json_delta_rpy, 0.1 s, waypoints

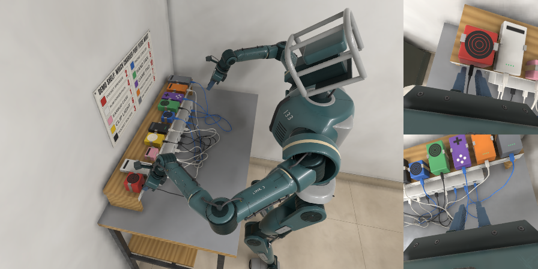R 490 -375 236, 47 -1 -88, -1 -100 0, 24. L 624 247 142, 51 1 -86, 2 -100 0, 21. Base. Camera 250 794 1060, 17 -69 -71, -97 -23 -1

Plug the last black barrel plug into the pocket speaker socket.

{"right": {"rotation": {"roll": 0.0, "pitch": -0.9, "yaw": 0.0}}, "left": {"position": {"x": -4.6, "y": -0.1, "z": 6.5}, "rotation": {"roll": 0.0, "pitch": 0.6, "yaw": 0.1}}, "base": {"forward": -0.1, "left": 0.1, "turn_left": 0.0}}
